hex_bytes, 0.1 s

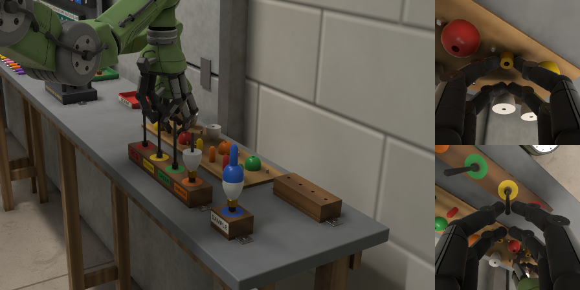R -105 382 1155, 0 100 0, -94 0 35, 6, tips 18 -10 148, 18 12 148, -18 8 146, -18 -9 146. L -88 480 1365, 12 97 23, -88 0 48, 13, tips 18 13 147, 18 -16 147, -18 -7 144, -18 8 144. Base. Camera 500, 1 36 93, 100 -2 0

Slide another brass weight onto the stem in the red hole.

8047FF765800800800DF4800800800800800800800800800800800800800800800800800800FEF800800800800800800800800800800800800800800800
